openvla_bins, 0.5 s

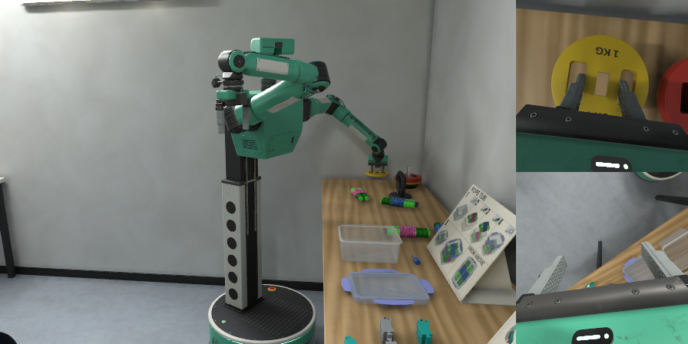R -78 -144 1387, 1 97 23, 61 -19 77, 110. L 725 0 2594, 14 73 67, 97 4 -25, 48. Base. Camera 692, -2 -97 -23

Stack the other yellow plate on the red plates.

128 128 128 128 128 128 255 183 69 101 127 120 127 78 128 128 128
